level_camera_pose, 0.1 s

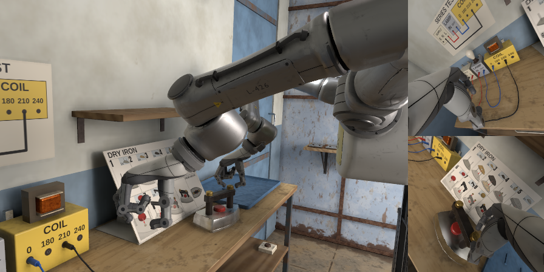R 104 327 1075, 1 100 1, -98 1 19, 16, tips 16 28 122, 18 74 123, 7 47 76, -11 44 67. L -110 238 537, -16 99 -4, 98 16 -12, 19, tips 16 -26 122, 17 -75 123, 6 -47 80, -11 -43 71. Base. Camera 448, 0 13 99, 100 -3 0
R526582519501600501402501519016t500500500i500500500m500500500r500500500 L472560384484599496598516488019t500500500i500500500m500500500r500500500 B500500500

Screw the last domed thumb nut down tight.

R526581519500600500403500475017m500501503r500500503 L472560384484599495598516488019t499500500i499500500
